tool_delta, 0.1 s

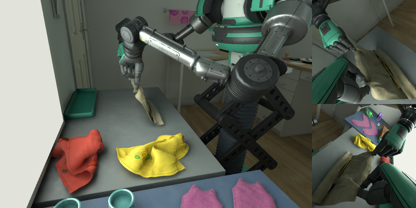R -104 211 831, 0 100 1, 23 0 -97, 0, tips 15 40 125, 16 53 126, 6 45 62, -10 43 56, -22 42 51. L -67 213 674, 0 100 0, 22 0 -98, 0, tips 15 -40 123, 17 -55 124, 6 -44 63, -10 -43 56, -22 -42 51. Base. Camera 1089, 1 39 92, 100 -2 0

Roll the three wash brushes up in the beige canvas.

R501500495t501517493i503483493m500500501r500500501l500500500 L501500495500500500500t501490497i502511496m500500501r500500500l500500500 B500500500
